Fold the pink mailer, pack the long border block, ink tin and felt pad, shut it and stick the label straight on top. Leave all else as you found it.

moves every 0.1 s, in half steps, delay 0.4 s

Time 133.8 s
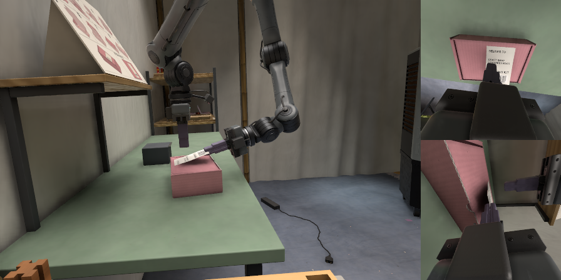C510 R493541447405525485475403496000e565461498 L477535439500600500493500600000e506434379

R500500500 L500520500
hold
hold
hold
hold
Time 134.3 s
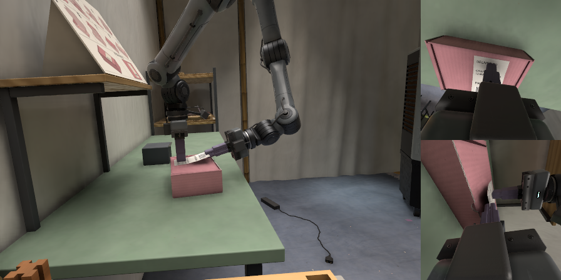C510 R494542447405525484475403496000e564460495 L474547444500600500484500599000e508437390

R505498503
R526494505
R548490515 L500504500
R550484545 L500492500
R536478574500500500540 L504480500
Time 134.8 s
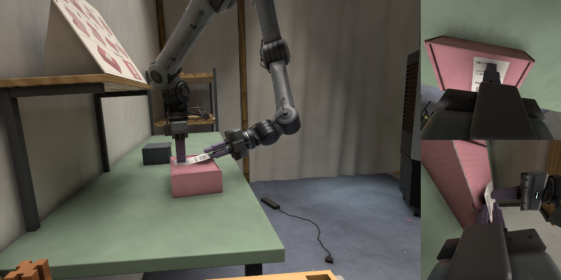C510 R494543447405525484475403496012e564460494 L474547444500600500484500599000e508437390

R518476590500500500540 L523484506
R507478589500500500540 L542500508
R502480591500500500540 L535516505
R498482591499500502540 L513522501e503504508
R492482593499500502537 L497516501
